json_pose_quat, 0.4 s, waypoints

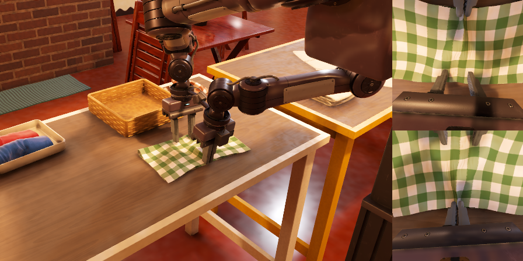R 364 120 15, 16 0 -99, -1 -100 0, 3. L 489 104 22, -11 1 -99, 14 99 0, 42. Base. Camera -335 810 666, 64 -59 -50, -66 -75 4
{"right": {"position": [0.364, 0.120, 0.015], "rotation": [0.000, -0.997, 0.007, -0.080], "gripper": 0.003}, "left": {"position": [0.489, 0.104, 0.022], "rotation": [0.054, -0.069, -0.996, -0.002], "gripper": 0.042}, "base": [0.000, 0.000, 0.000]}

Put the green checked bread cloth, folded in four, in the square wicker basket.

{"right": {"position": [0.363, 0.119, 0.011], "rotation": [-0.002, -0.997, 0.007, -0.078], "gripper": 0.004}, "left": {"position": [0.488, 0.104, 0.013], "rotation": [0.051, -0.069, -0.996, -0.002]}}
